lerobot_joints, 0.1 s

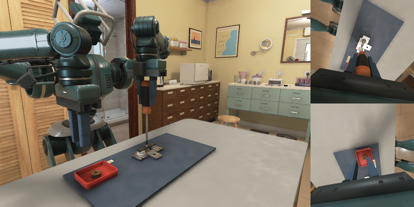R joints 107 45 -100 85 -78 93 -53, 518 -263 124, 0 0 -100, -100 -2 0, 26. L joints 111 -2 -97 57 -68 94 -20, 511 -48 180, 1 -1 -100, 98 19 1, 29. Torso joints 331. Base. Camera 905 -434 279, -67 72 -19, 73 68 0
{"right_j1.pos": 107.0, "right_j2.pos": 45.3, "right_j3.pos": -100.1, "right_j4.pos": 84.7, "right_j5.pos": -78.2, "right_j6.pos": 93.2, "right_j7.pos": -52.6, "right_grip.pos": 24, "left_j1.pos": 111.2, "left_j2.pos": -1.9, "left_j3.pos": -97.4, "left_j4.pos": 57.3, "left_j5.pos": -68.0, "left_j6.pos": 94.2, "left_j7.pos": -20.1, "left_grip.pos": 26, "t1.pos": 331.1, "forward.pos": 0.0, "left.pos": 0.0, "turn_left.pos": 0.0}

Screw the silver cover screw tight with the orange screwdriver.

{"right_j1.pos": 107.0, "right_j2.pos": 45.2, "right_j3.pos": -100.1, "right_j4.pos": 84.5, "right_j5.pos": -78.1, "right_j6.pos": 93.2, "right_j7.pos": -52.7, "right_grip.pos": 24, "left_j1.pos": 109.4, "left_j2.pos": -1.9, "left_j3.pos": -95.0, "left_j4.pos": 57.2, "left_j5.pos": -71.1, "left_j6.pos": 95.2, "left_j7.pos": -49.6, "left_grip.pos": 0, "t1.pos": 330.9, "forward.pos": 0.0, "left.pos": 0.0, "turn_left.pos": 0.0}
